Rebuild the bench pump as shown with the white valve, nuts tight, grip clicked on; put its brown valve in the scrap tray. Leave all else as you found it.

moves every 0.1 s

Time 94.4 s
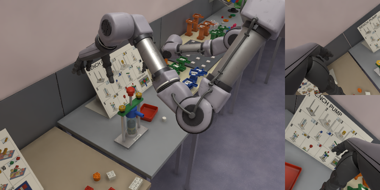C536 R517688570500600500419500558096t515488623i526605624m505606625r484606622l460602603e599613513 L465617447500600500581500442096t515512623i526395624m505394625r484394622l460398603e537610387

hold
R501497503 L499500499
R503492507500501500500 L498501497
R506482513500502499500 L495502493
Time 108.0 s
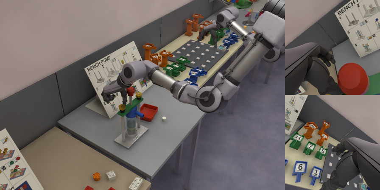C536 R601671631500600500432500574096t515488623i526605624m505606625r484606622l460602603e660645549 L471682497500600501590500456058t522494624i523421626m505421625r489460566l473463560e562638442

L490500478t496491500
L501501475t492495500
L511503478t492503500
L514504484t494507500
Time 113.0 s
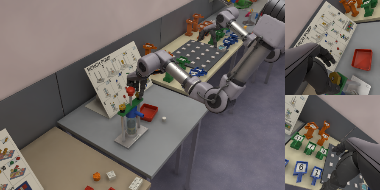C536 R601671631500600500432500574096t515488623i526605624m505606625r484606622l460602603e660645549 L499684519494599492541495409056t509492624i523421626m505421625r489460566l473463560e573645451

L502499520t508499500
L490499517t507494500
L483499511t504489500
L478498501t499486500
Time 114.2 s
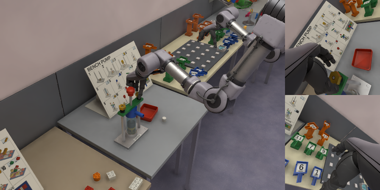C536 R601671631500600500432500574096t515488623i526605624m505606625r484606622l460602603e660645549 L498684519494599491541495409054t506491624i523421626m505421625r489460566l473463560e572645451

L504500521t509501501
L492499519t509495501
L483499513t507489501
L478498502t502484500
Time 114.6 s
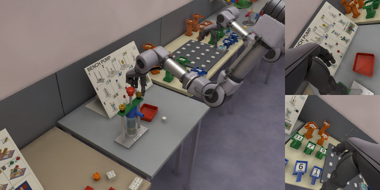C536 R601671631500600500432500574096t515488623i526605624m505606625r484606622l460602603e660645549 L496684525495600491541494409064t524500624i523421626m505421625r489460566l473463560e572644459

L478498492t497481500
L482499483t489478500
L488499478t482478500
L497499479t476481500
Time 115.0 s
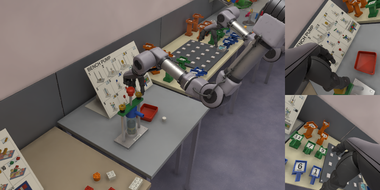C536 R602671632500600500432500574096t515488623i526605624m505606625r484606622l460602603e660645549 L495683521496600492543494410048t536484623i523421626m505421625r489460566l473463560e569643456

L503500481t474486499
L507500491t473492499
L507499501t474496498
L503499512t480496498
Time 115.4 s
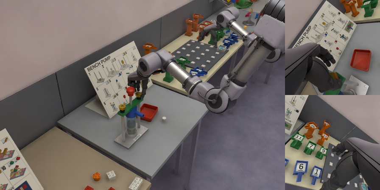C536 R601671631500600500432500574096t515488623i526605624m505606625r484606622l460602603e660645549 L500684519495599491542494410047t515483624i523421626m505421625r489460566l473463560e573645452

L497498519t486495498
L487497518t491492498
L479497513t494488499
L473497501t492488498
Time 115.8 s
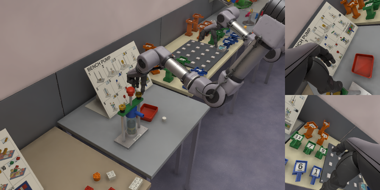C536 R602671631500600500432500574096t515488623i526605624m505606625r484606622l460602603e660645549 L497684526495600492542495409045t514481624i523421626m505421625r489460566l473463560e572645460

L472497490t489489498
L484499481t494500499
L498501481t504506501
L508500484t508509502
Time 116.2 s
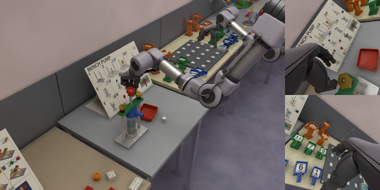C536 R601671631500600500432500574096t515488623i526605624m505606625r484606622l460602603e660645549 L491683519494599492541495409043t508479623i523421626m505421625r489460566l473463560e567642455

L514499489t509508502
L518500499t506505501
L519501508t506503501
L514501517
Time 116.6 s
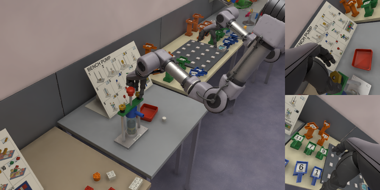C536 R601671631500600500432500574096t515488623i526605624m505606625r484606622l460602603e660645549 L498683519494599492541495409054t513490625i523421626m505421625r489460566l473463560e572645451

L505500521t505497500
L493499519t504494500
L484499513t501492499
L479498503t498491499
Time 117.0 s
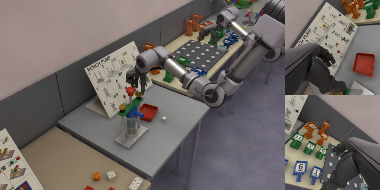C536 R601671631500600500432500574096t515488623i526605624m505606625r484606622l460602603e660645549 L496684526495600492541495409053t524489624i523421626m505421625r489460566l473463560e572644459

L478498493t495492499
L482499483
L491501477t491504501
L499503479t491509501
